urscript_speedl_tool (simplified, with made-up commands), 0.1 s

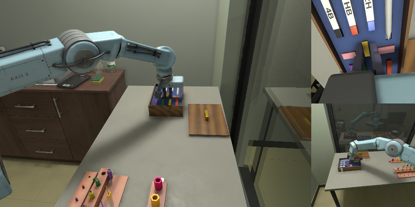R 22 432 834, 5 96 29, 99 -1 -13, 14. Camera 486, -3 50 87, 100 6 0

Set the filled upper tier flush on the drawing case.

speedl(in_tool([0.000, 0.000, 0.000, 0.00, 0.00, 0.00]), a=5)
rq_move(162)
